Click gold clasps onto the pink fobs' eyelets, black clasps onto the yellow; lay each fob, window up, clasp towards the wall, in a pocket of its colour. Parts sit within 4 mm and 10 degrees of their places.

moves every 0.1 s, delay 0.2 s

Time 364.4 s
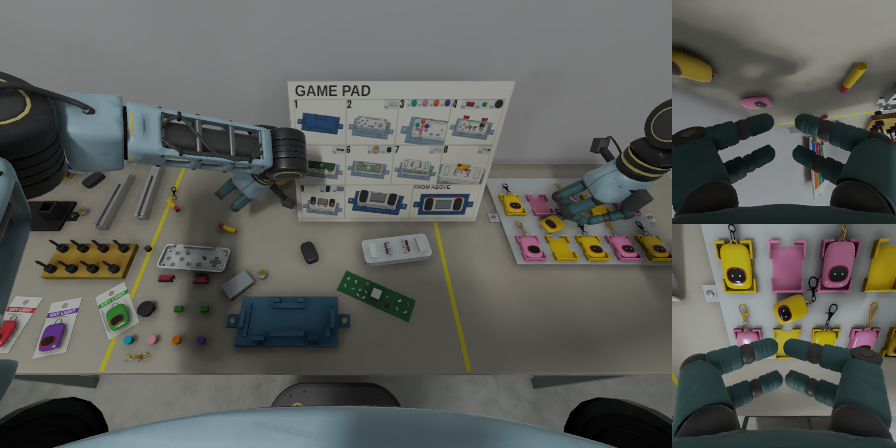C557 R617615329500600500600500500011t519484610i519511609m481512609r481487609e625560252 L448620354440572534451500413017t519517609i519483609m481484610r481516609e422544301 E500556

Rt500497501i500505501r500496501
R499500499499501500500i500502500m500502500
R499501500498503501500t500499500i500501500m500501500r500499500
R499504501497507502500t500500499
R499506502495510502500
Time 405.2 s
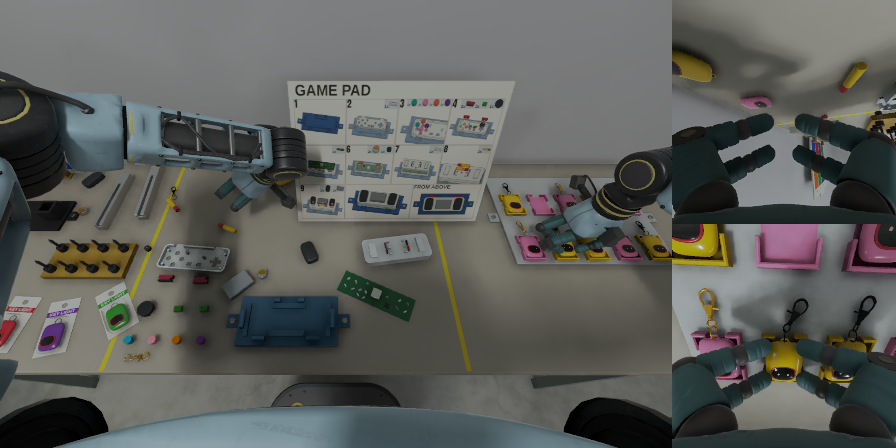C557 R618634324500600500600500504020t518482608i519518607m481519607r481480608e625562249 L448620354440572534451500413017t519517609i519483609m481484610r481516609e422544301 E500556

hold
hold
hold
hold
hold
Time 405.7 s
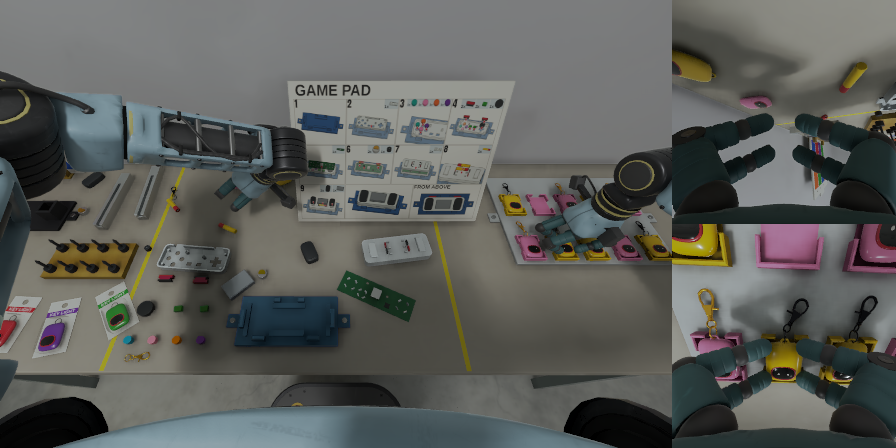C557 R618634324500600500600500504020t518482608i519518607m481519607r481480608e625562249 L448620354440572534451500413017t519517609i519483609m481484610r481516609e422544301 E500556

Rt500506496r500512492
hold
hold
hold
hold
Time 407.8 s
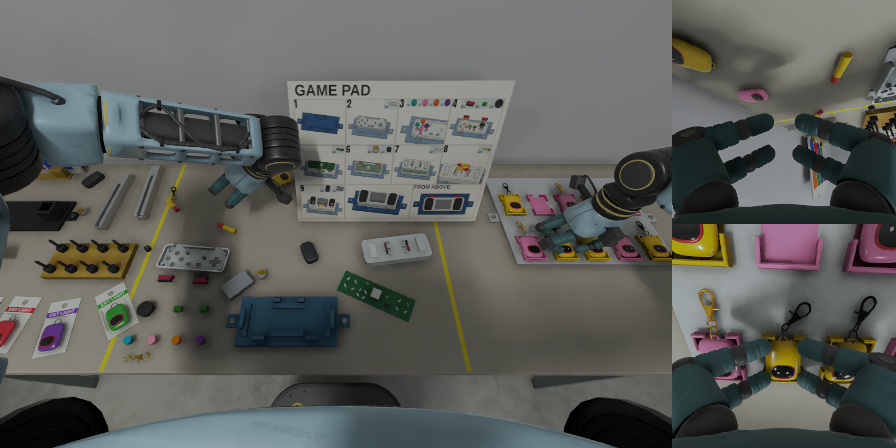C557 R618633323500600500600500504025t518479608i519520607m481522608r481478608e625561249 L446614349446578531451500413017t519517609i519483609m481484610r481516609e414540298 E500556

R498472499501498500500t500496504m500504503 L481491447484500471500e436500453
R493460500502491499500t500498502 L480496445483500470500e440506447
R487453500503482499500i500502501r500499501 L481498447483500471500
R477456500505468498500 L484499454485500475500
R469464501507456497500 L488500464488499480500
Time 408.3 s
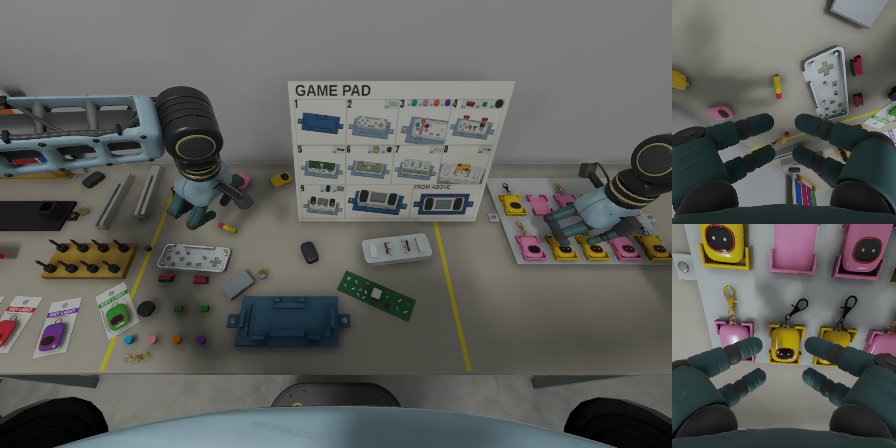C557 R616621324501600502599499513037t518473612i519526611m481527611r481473611e626558247 L439610328482598511450501413017t519517609i519483609m481484610r481516609e388540278 E500556

R463479501508447495500 L493500477
R461489502508443493500 L496500488496499494500
R461497502508442491500
R460499502508442490500 L499500498499500499500
R460500502507442488500
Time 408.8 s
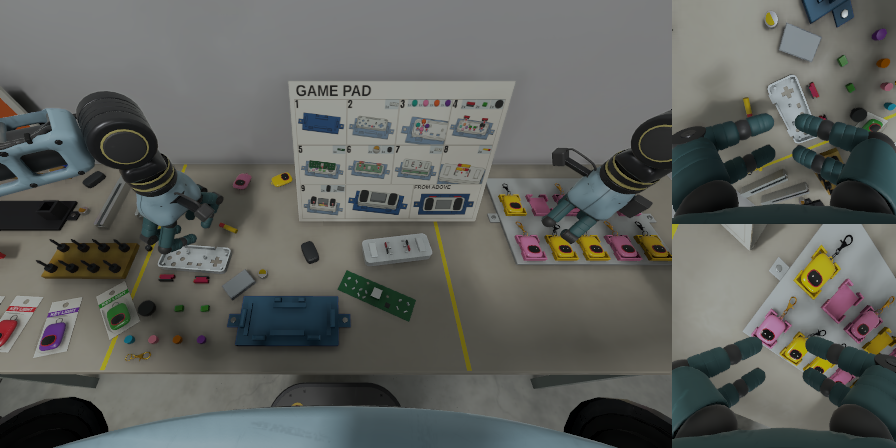C556 R601612325503599514563487576037t518473612i519527611m481527611r481473612e627555246 L437610318500600501451501413017t519517609i519483609m481484610r481516609e380544267 E500556

R459500502507443487500
R459500501507443485500
R460500501507444483500
R460500502506444481500
R460499502506444480500e494516517
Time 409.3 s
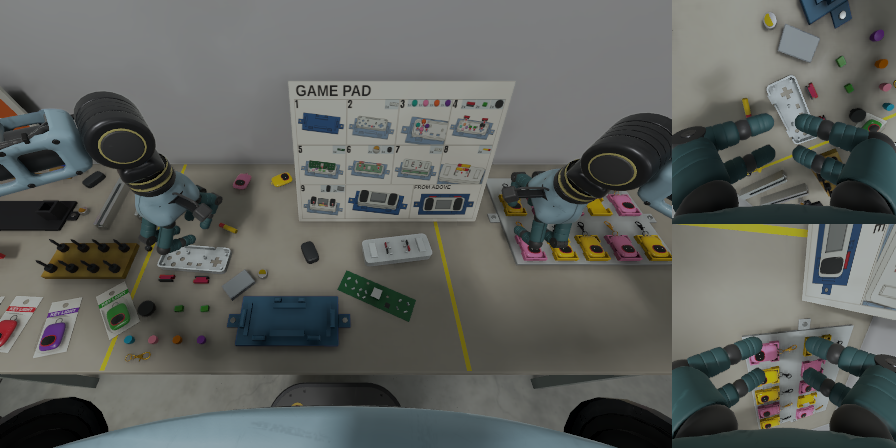C556 R586612327505596527489474596037t518473612i519527611m481527611r481473612e627558248 L437610318500600500451500413017t519517609i519483609m481484610r481516609e380544267 E500556

R460499502506445478500e492516520
R460499502506446477500
R460500502505447475500
R460500502505447474500
R460500502505448472500
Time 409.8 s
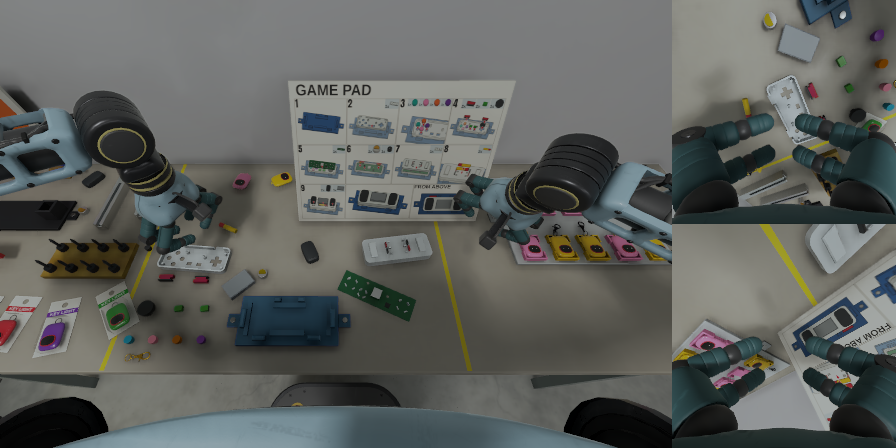C556 R569612328508591541416484552037t518473612i519527611m481527611r481473612e624564255 L437610318500600500451500413017t519517609i519483609m481484610r481516609e380544267 E500556

R460500501505448470500
R460500501505449469500
R460500502504450467500
R460500502504452466500
R460499502504453465500e473504534
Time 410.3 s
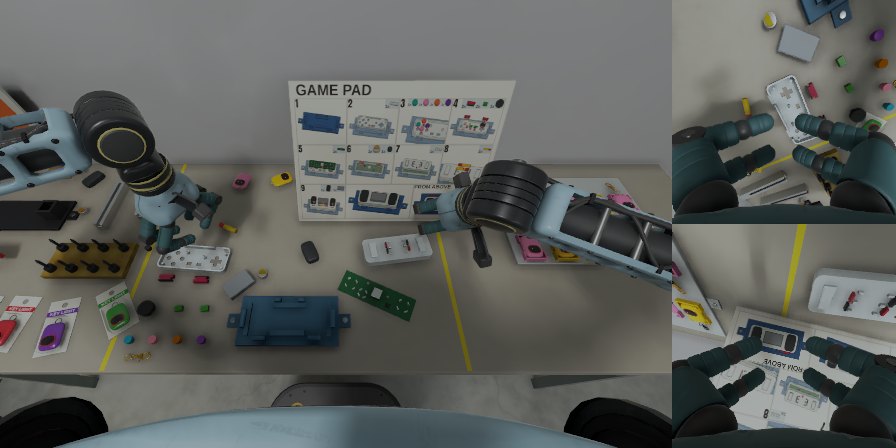C556 R552612330509584553405524479037t518473612i519527611m481527611r481473612e617572267 L437610318500600500451500413017t519517609i519483609m481484610r481516609e380544267 E500556

R460500502504454463500e471499535
R460500502504454462500
R460500501503455461500
R461500501503457459500
R461500502503458458500
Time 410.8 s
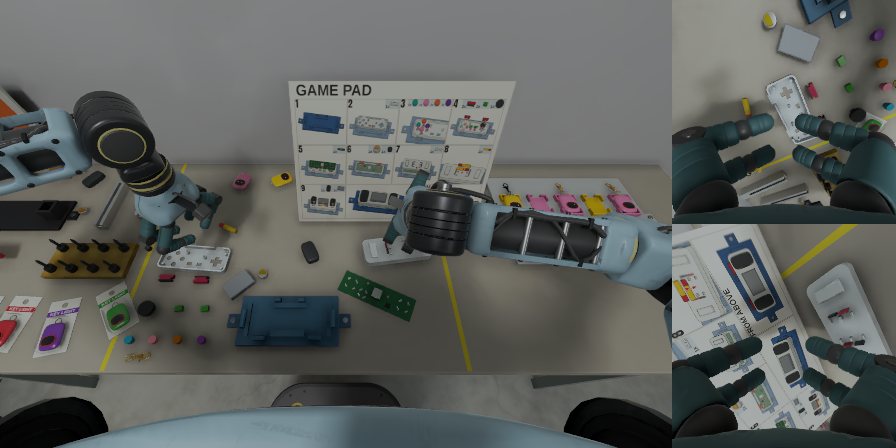C557 R535612331512575565464564432037t518473612i519527611m481527611r481473612e605574281 L437610318500600500451500413017t519517609i519483609m481484610r481516609e381544267 E500556

R461500502502459457500
R461500502502461456500
R461500502502462455500
R461499502502463453500
R461499502502465453500
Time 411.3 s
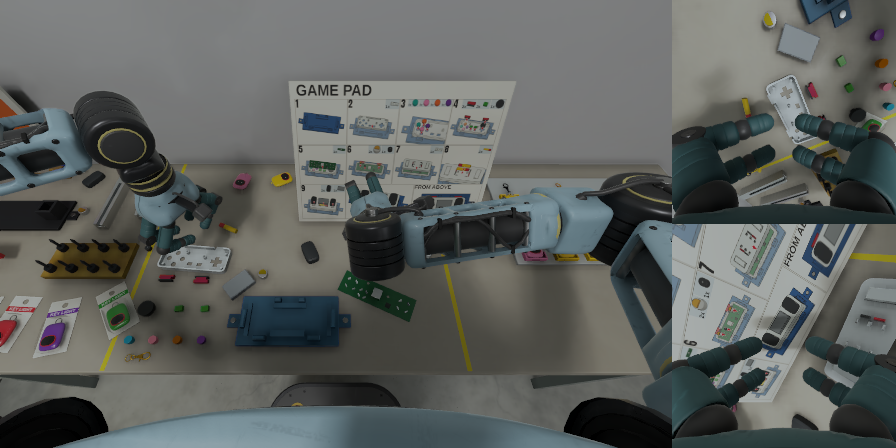C557 R518612333513564575550561439037t518473612i519527611m481527611r481473612e588569295 L437610318500600500451500413017t519517609i519483609m481484610r481516609e381544267 E500556

R464500501501468455500
R468500501501473460500e452475510
R478499500501480471500e464475506
R487499500500488482500e475480503
Re488489501
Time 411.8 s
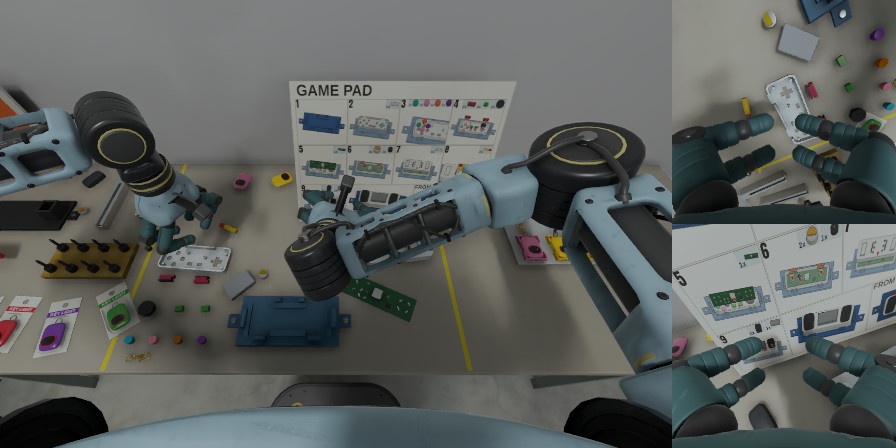C557 R502612334515553583596511476037t518473612i519527611m481527611r481473612e567560303 L437610318500600500451500413017t519517609i519483609m481484610r481516609e381544267 E500556

hold
hold
hold
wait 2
L502499499
R502499499
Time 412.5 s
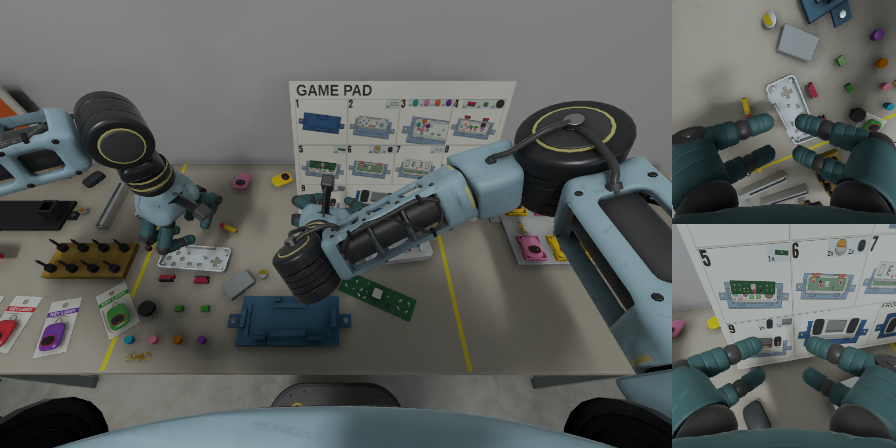C557 R500612334515552584599500483037t518473612i519527611m481527611r481473612e561554304 L437610318500600500451500413017t519517609i519483609m481484610r481516609e381544267 E500556

hold
hold
hold
B500501500
B503508500
B509521501
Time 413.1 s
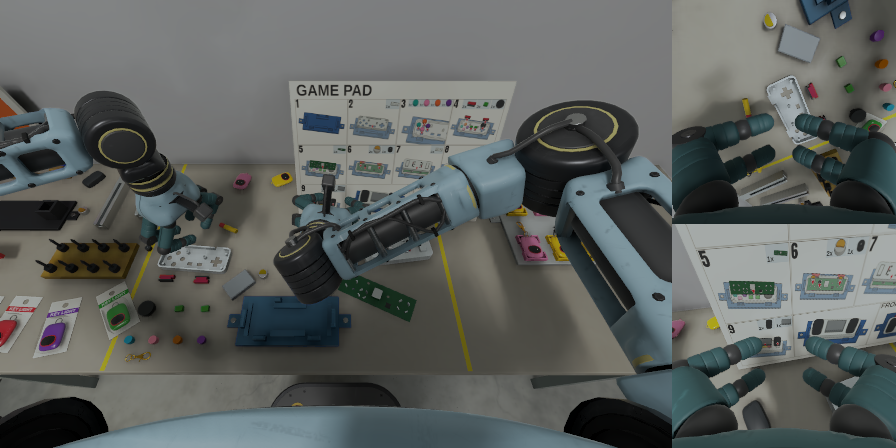C557 R500612334514552584599500483037t518473612i519527611m481527611r481473612e561554304 L437610318500600500450500413017t519517609i519483609m481484610r481516609e381544267 E500556

B514535501
R496501502500500499500 B517544502
B518547502
B517544502
B514535501
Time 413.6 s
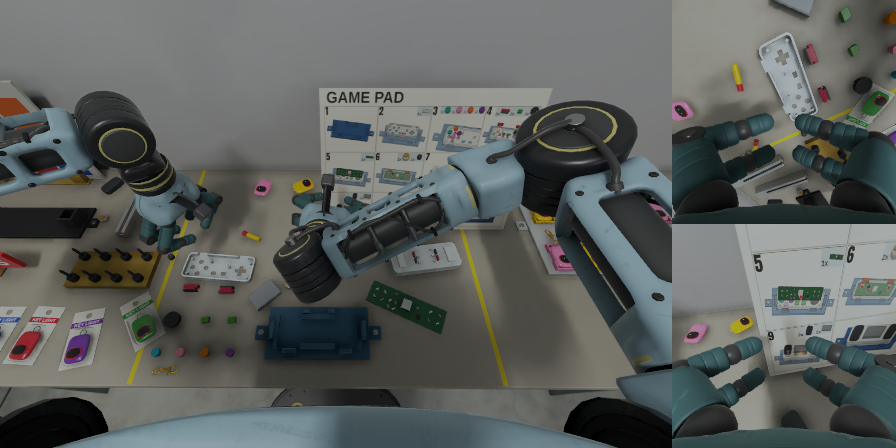C557 R500612334515552584599500483037t518473612i519527611m481527611r481473612e561554304 L437610318500600500451500413017t519517609i519483609m481484610r481516609e382544267 E500556

R504499497 B509522500
hold
hold
hold
hold
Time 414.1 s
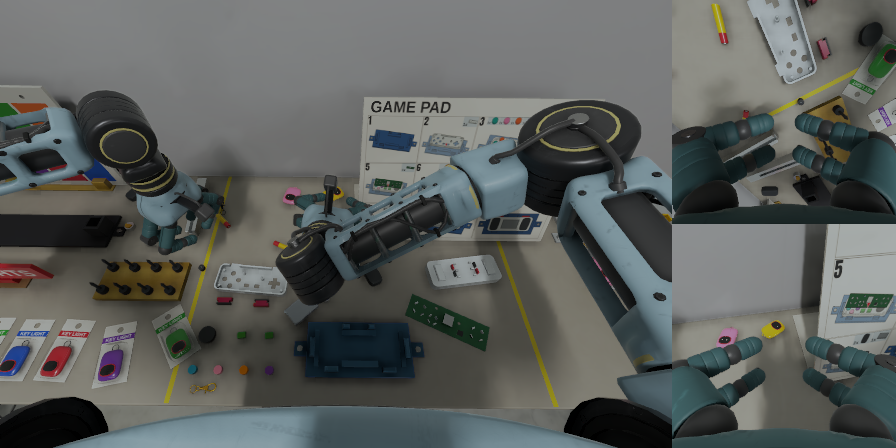C557 R501612334515552584599500483037t518473612i519527611m481527611r481473612e563554303 L438610317500600500450500413017t519517609i519483609m481484610r481516609e382544267 E500556

hold
hold
hold
hold
hold
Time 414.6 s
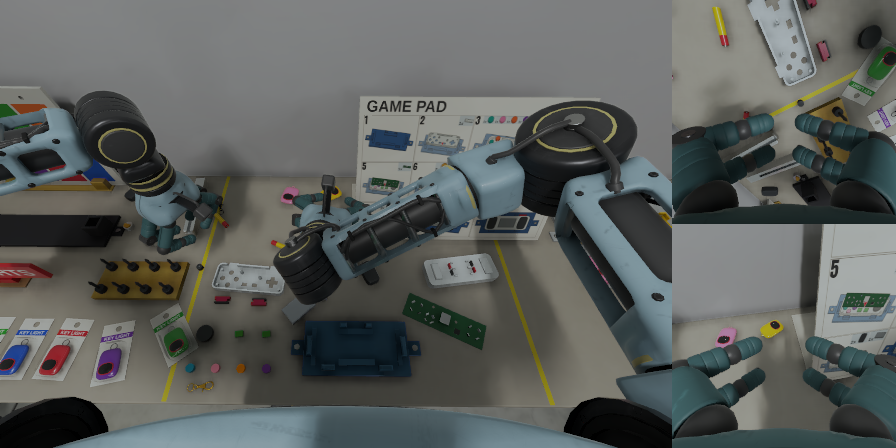C557 R500612334515552584599500483037t518473612i519527611m481527611r481473612e561554304 L437610318500600500451500413017t519517609i519483609m481484610r481516609e381544267 E500556

hold
hold
R496498501
R491497505
R479495512
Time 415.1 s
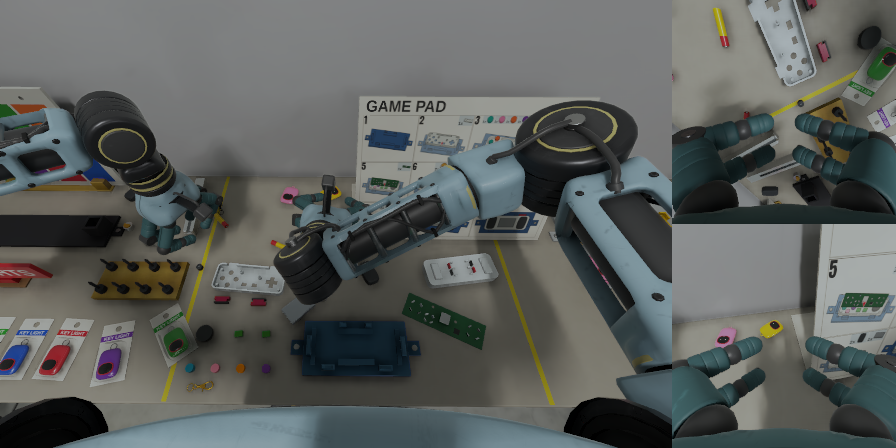C557 R500612334515552584599500483037t518473612i519527611m481527611r481473612e561554304 L437610318500600500451500413017t519517609i519483609m481484610r481516609e381544267 E500556

R470495521
R468501532
R473509540
R485515545
R499517546
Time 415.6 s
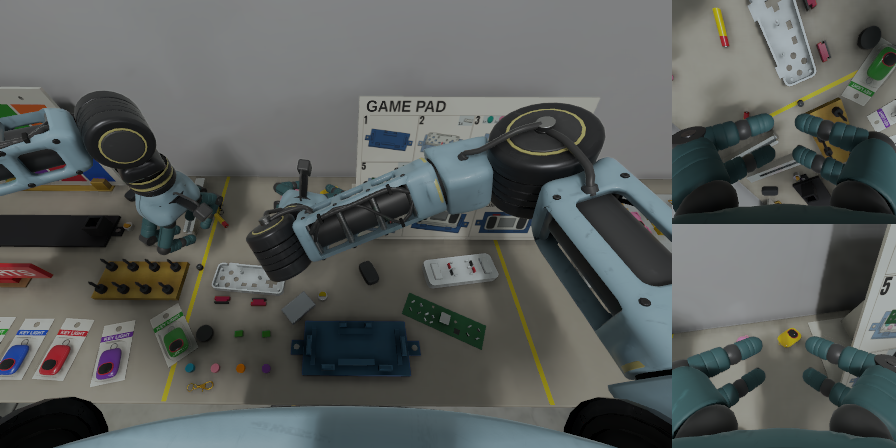C557 R490611343515552584598500482037t518473612i519527611m481527611r481473612e554555304 L437610318500600500451500413017t519517609i519483609m481484610r481516609e381544267 E500556

R518515543
R532513539
R537510532
R532507524
R521504514500499500500
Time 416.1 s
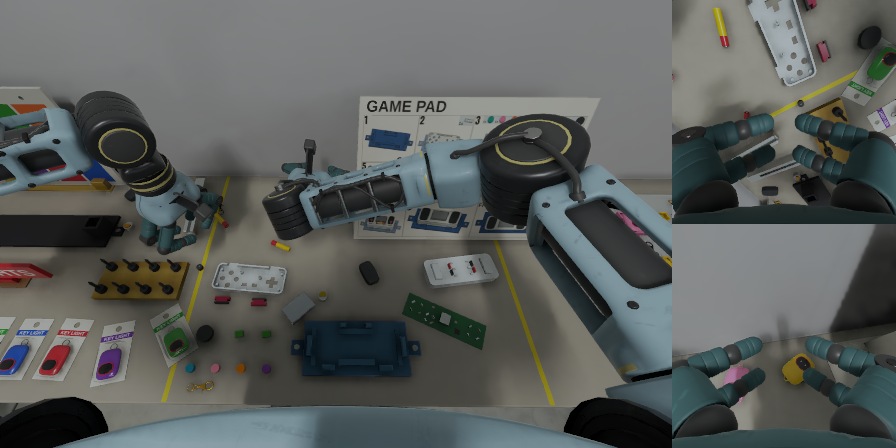C557 R493618361515552584598500482037t518473612i519527611m481527611r481473612e553558303 L437610318500600500450500413017t519517609i519483609m481484610r481516609e381544267 E500556

R511501507
hold
hold
hold
hold
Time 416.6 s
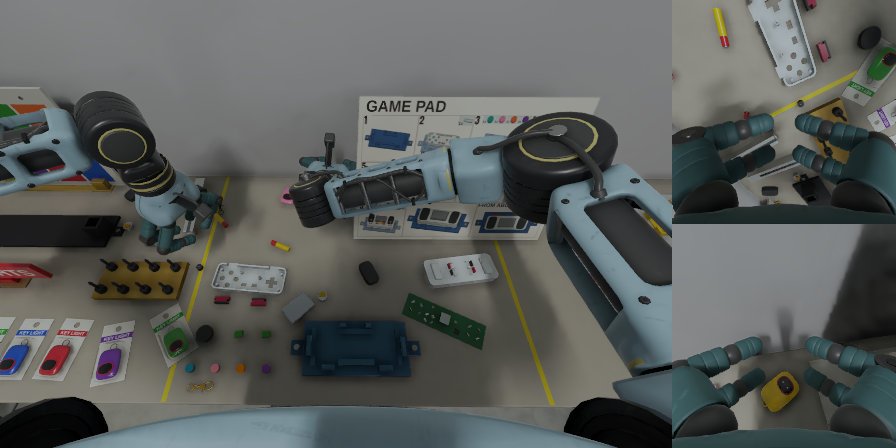C557 R500619367514552584599500484037t518473612i519527611m481527611r481473612e559557304 L437610318500600500451500413017t519517609i519483609m481484610r481516609e381544267 E500556

hold
R501501500t500509498i500490498m500491498r500509498
R502503503500501500500
R503507508500502500500t500508498m500491498r500509498
R504511512t500503498i500497498m500497498r500504498
R504514513500502501500t500506496i500492495m500492495r500509495
R503516511501502501500t500501500i500499500m500498500r500502500
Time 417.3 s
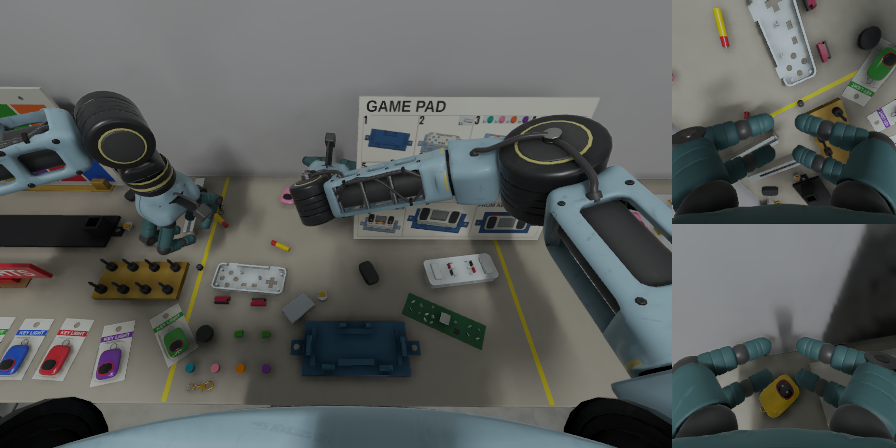C557 R501621369516552584598500482020t518482610i519518609m481518610r481481610e559558304 L437610318500600500451500413017t519517609i519483609m481484610r481516609e381544267 E500556

R502517506
R502517502m500502502r500498502
R501514500500500500500
R501511499r500499500
R500507498
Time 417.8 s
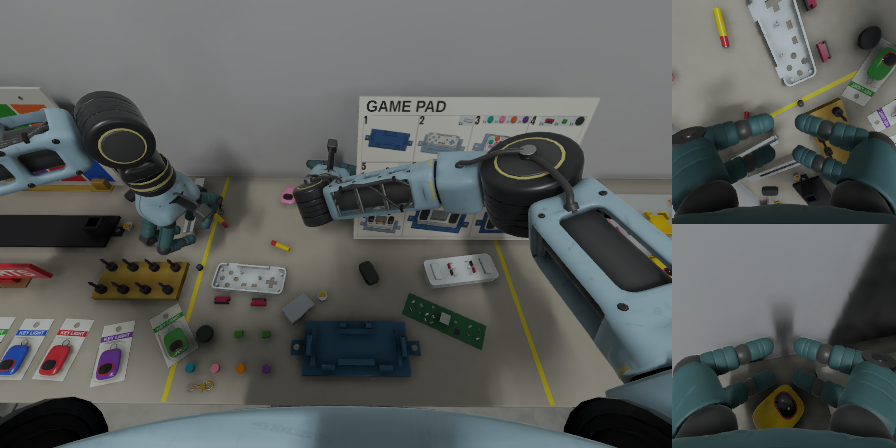C557 R502628372517551584598500480016t518483609i519516609m481516609r481484609e556563303 L437610318500600500450500413017t519517609i519483609m481484610r481516609e381544267 E500556

R500503495
R498501490
R496500485
R494499481
R493499478
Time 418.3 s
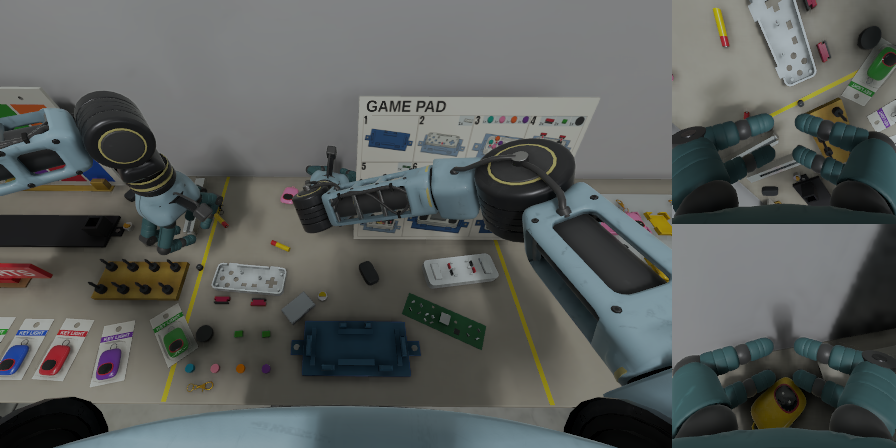C557 R501631371517551584598500480017t518483609i519517609m481516609r481484609e555565302 L437610318500600500451500413017t519517609i519483609m481484610r481516609e381544267 E500556

R493499476
R493499476
R493499476
R492500477
R492500481
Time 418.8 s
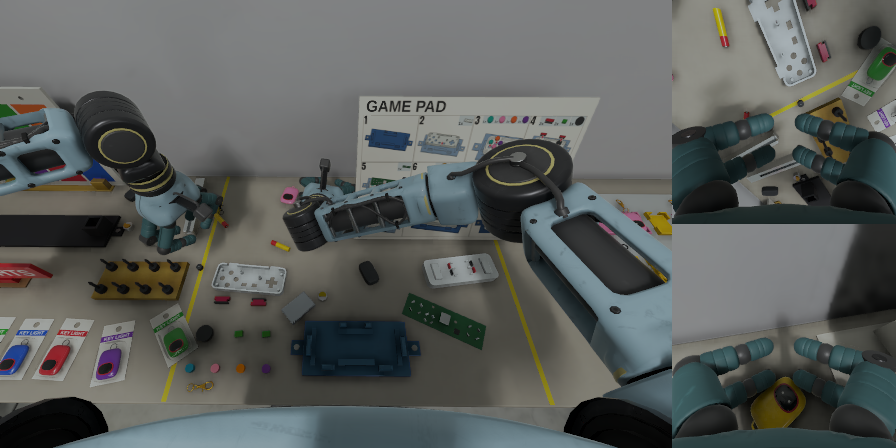C557 R498631361517551584598500480017t518483609i519517609m481517609r481483609e554565302 L437610318500600500451500413017t519517609i519483609m481484610r481516609e381544267 E500556

R492500485
R490499487
R487499489
R485499490
R486499491
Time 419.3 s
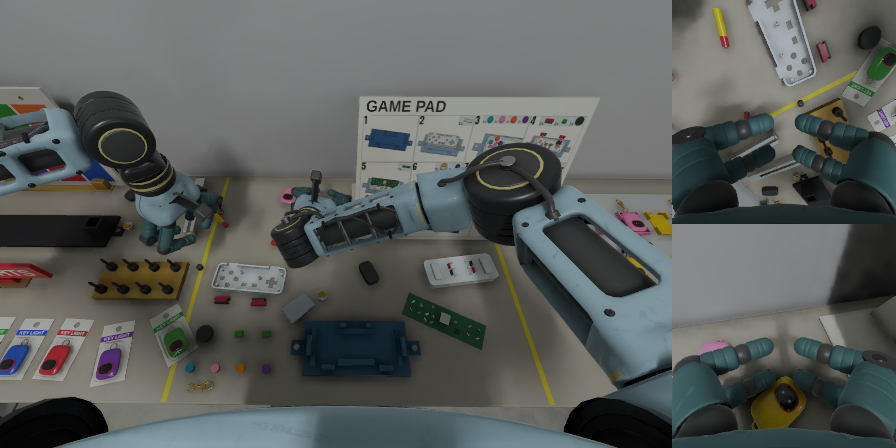C557 R493631354517551584598500480017t518483609i519517609m481517609r481483609e552566302 L437610318500600500450500413017t519517609i519483609m481484610r481516609e381544267 E500556

R491499494
R496498496
R499491498
R500483499500500501500t500494500i500506500m500506500r500494500
R501474499500503504500t500489502i500511502m500511502r500489502
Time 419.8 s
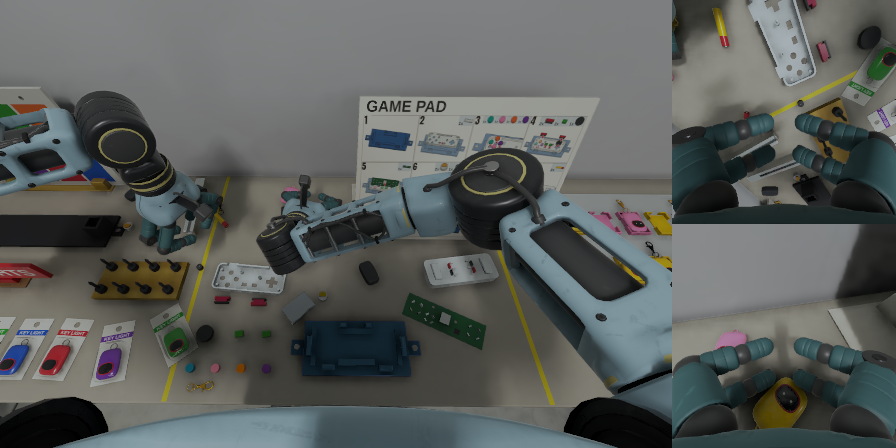C557 R489630352517551584598500480017t518483609i519517609m481517609r481483609e548567301 L437610318500600500450500413017t519517609i519483609m481484610r481516609e381544267 E500556

R501470499499506510500
R500474497498514521500
R500482496497521532500i500503501m500503501r500497501
R500490496496528539500
R500495495496532543500
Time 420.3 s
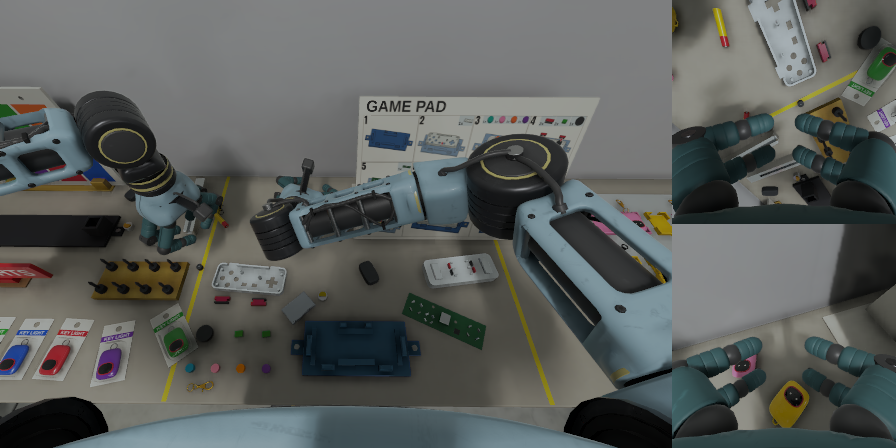C557 R489620351517556581594515470037t518473611i519527611m481527611r481473611e551563302 L437610318500600500450500413017t519517609i519483609m481484610r481516609e381544267 E500556

R500498495496536544500
R500499495495538543500
R500499495495539541500
R500499495494541540500
R500499495494543538500
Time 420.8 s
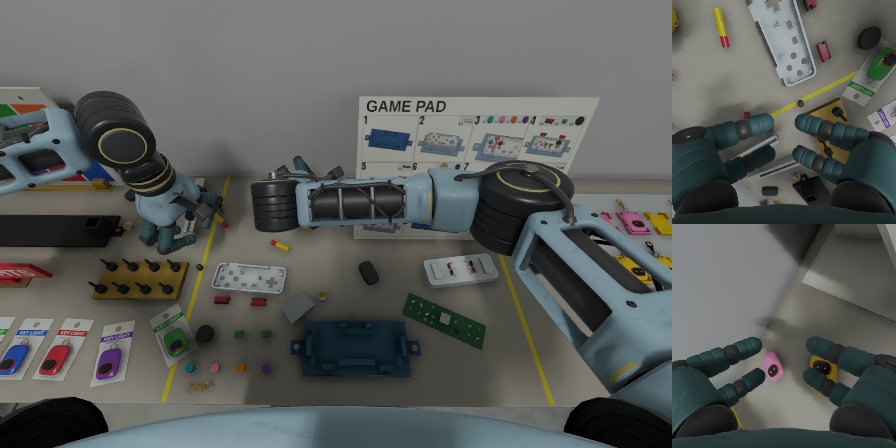C557 R488619349514572568536560428038t518473611i519527611m481527611r481473611e556573300 L437610318500600500451500413017t519517609i519483609m481484610r481516609e381544267 E500556

R500499495493544536500
R500499494493545534500
R500499494493547532500
R499499494492548530500
R499498495492549528500
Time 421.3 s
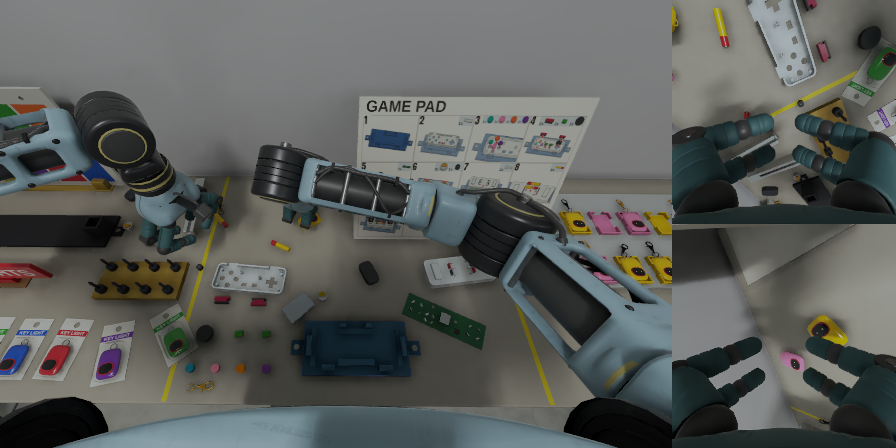C557 R488619347511584553461552424038t518473611i519527611m481527611r481473611e555580297 L437610318500600500451500413017t519517609i519483609m481484610r481516609e381544267 E500556

R500499495492550526500
R500499495491551524500
R500499495490553522500
R500499495490553520500
R499499495490554518500
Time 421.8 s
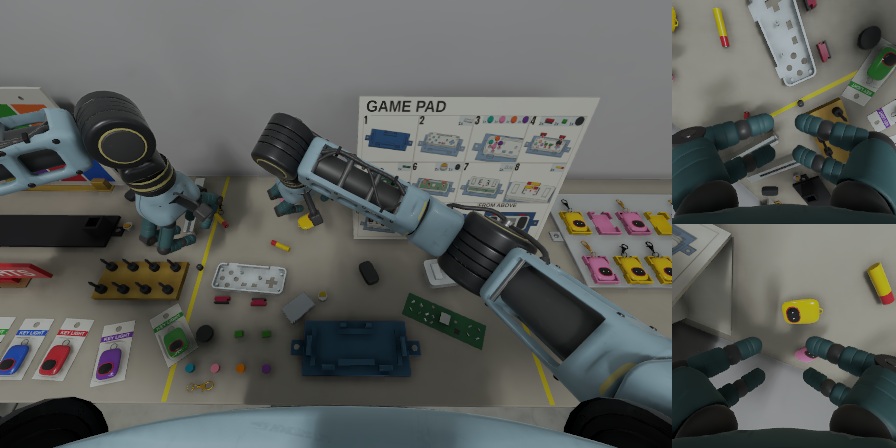C557 R487619345507594534405517472038t518473611i519527611m481527611r481473611e550586293 L437610318500600500451500413017t519517609i519483609m481484610r481516609e381544267 E500556

R499500494489554515500e486500496
R500500494489555513500e492492503
R500501495489554511500e499486509
R500506495489551508500e502487509
R500512496489546506500e498492505
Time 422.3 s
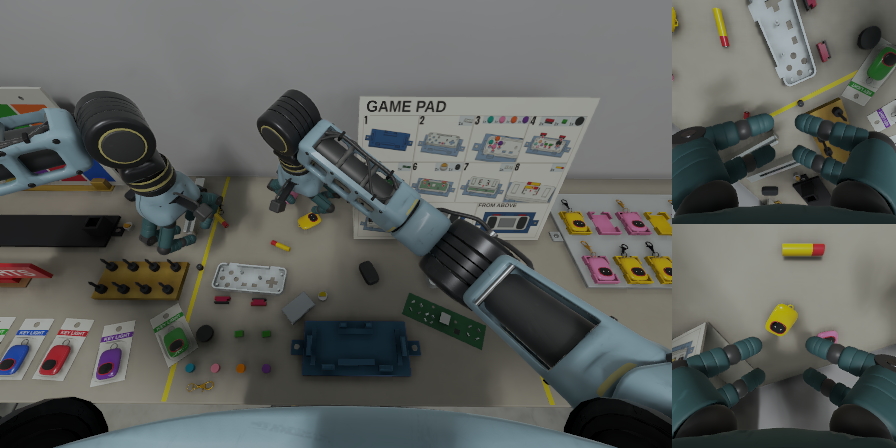C557 R486619342503599512418495556038t518473611i519527611m481527611r481473611e544587292 L437610318500600500450500413017t519517609i519483609m481484610r481516609e381544267 E500556

R501518497492533504500
R501520498495520502500
R501516498498509501500
hold
R501503498
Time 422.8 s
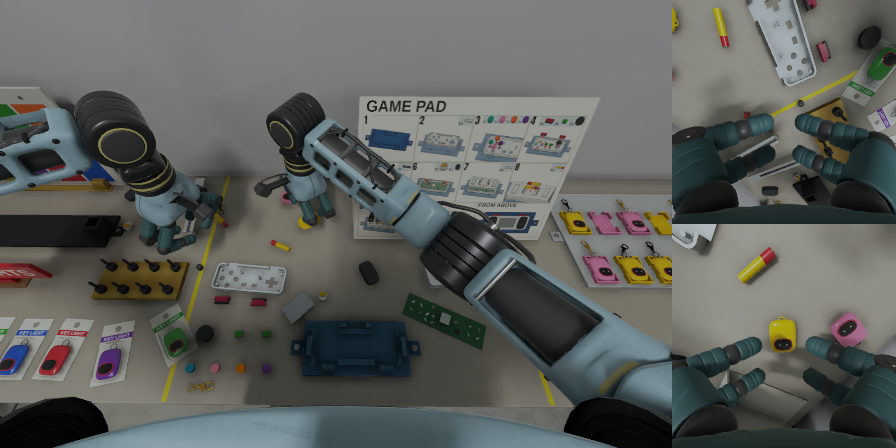C557 R486626341500600500452500587038t518473611i519527611m481527611r481473611e543586292 L437610318500600500450500413017t519517609i519483609m481484610r481516609e381544267 E500556

hold
R501500499
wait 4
R501501499500499501500
R501504499500497501500
R501512499500495500500
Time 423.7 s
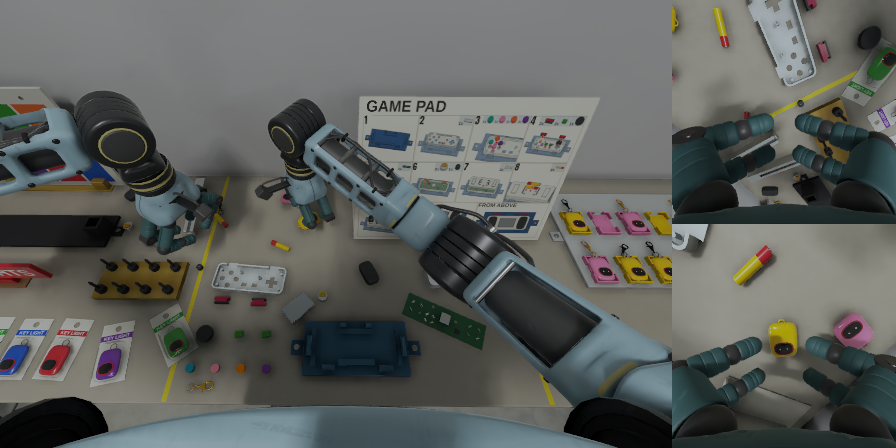C557 R486627341500600501452499588038t518473611i519527611m481527611r481473611e544587292 L437610318500600500451500413017t519517609i519483609m481484610r481516609e381544267 E500556

R501519499501494500500
R501522499
R501521499
R501515499
R501509499
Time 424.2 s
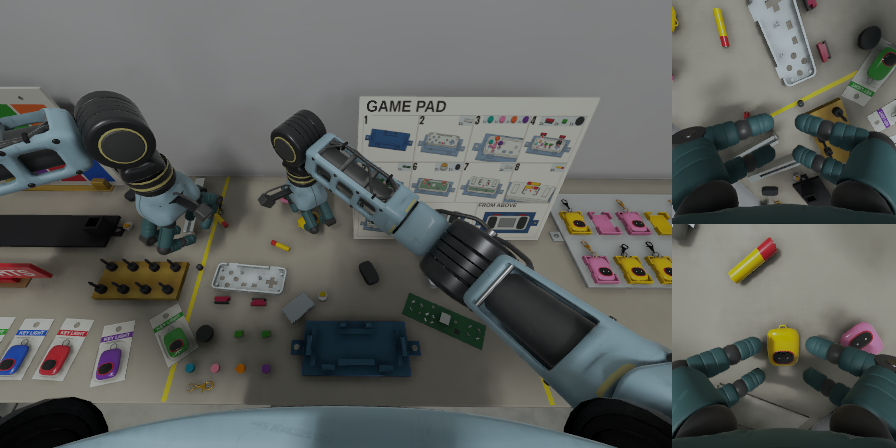C557 R486634341500600501447499585038t518473611i519527611m481527611r481473611e544589290 L437610318500600500450500413017t519517609i519483609m481484610r481516609e381544267 E500556

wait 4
Rt500499501
hold
Rr500499501
hold
hold
hold
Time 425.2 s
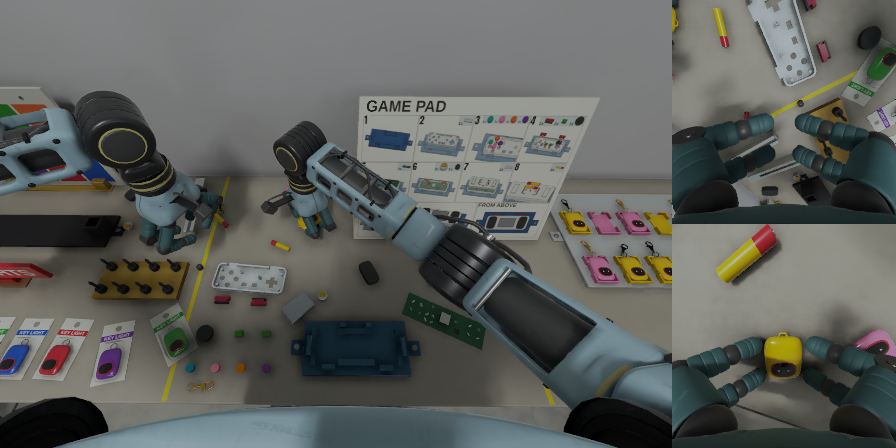C557 R486637341500600501447499584038t518473611i519527611m481527611r481473611e544589290 L437610318500600500450500413017t519517609i519483609m481484610r481516609e381544267 E500556

R501501499t500502498i500497498m500497498r500503498
R501503499t500503498
R501504499
Rt500504499i500497499m500497499r500504499
R501503500t500505500i500496500m500496500r500505500
Rt500505500i500495500m500495500r500505500
Rt500502499i500496498m500496498r500503499
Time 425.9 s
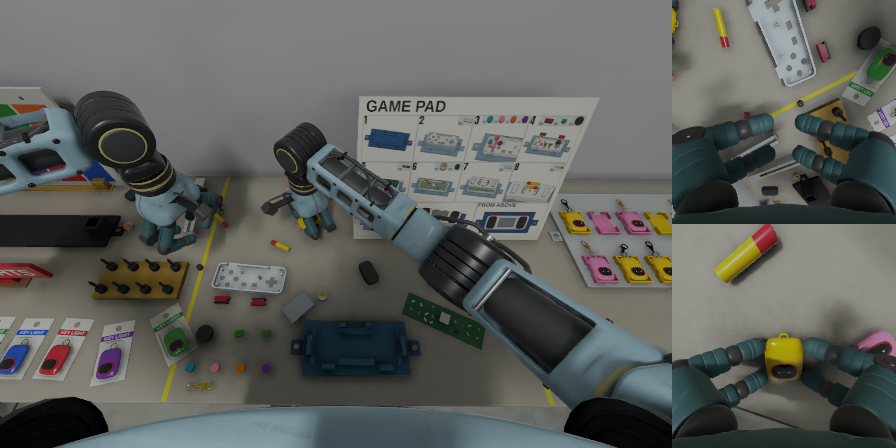C556 R486637341500600501446499584031t518477609i519524609m481524609r481477609e544589290 L437610318500600500450500413017t519517609i519483609m481484610r481516609e381544267 E500556

Rt500506496i500488493m500488493r500510494
R501503499t500511492i500482487m500482487r500517488
Rt500511492i500482487m500482487r500517488
Rt500509495i500486491m500486491r500514491
Rt500506496i500491495m500492495r500509495
Ri500490495m500491495
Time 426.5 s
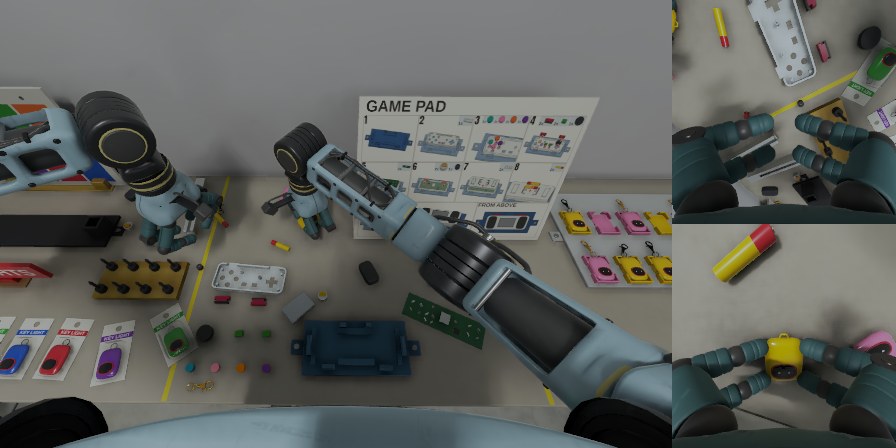C556 R486637341499600501446498584023t518480607i519519606m481519606r481481607e544589290 L437610318500600500451500413017t519517609i519483609m481484610r481516609e381544267 E500556

Ri500489494r500510494
Rt500506496m500490494r500511494
R501503499500500500500
Rt500507496i500488493m500488493r500512493
R501501499t500508495i500487492m500488492r500512492
R501499499 L501499500
R501493499i500486490m500487491r500514491 L501499505502500503500
R501483499 L502499514505500508500
R503469497501499501500t500509494i500485489m500486490r500515490 L502499526508500515500
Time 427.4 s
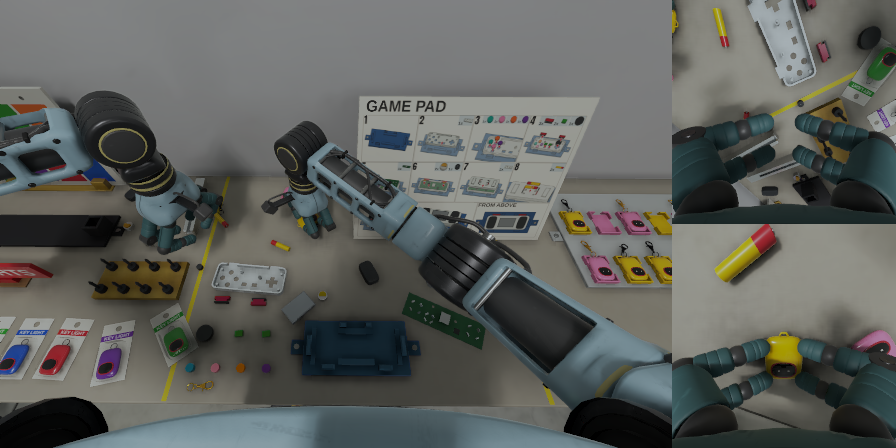C556 R486637341499600500446499584022t519481607i519519607m481518607r481481607e544589290 L437610318500600500451500413017t519517609i519483609m481484610r481516609e381544267 E500556

R507457495502497504500 L503500538512500521500
R515450490505492509500 L504500547515500526500
R526448483508487515500e551511499 L504500553517500529500e546489548
R536456476512482520500e570517491 L504504554518501530500e551493547
R542469470516480524500e580523477 L504511553518501529500e555500543
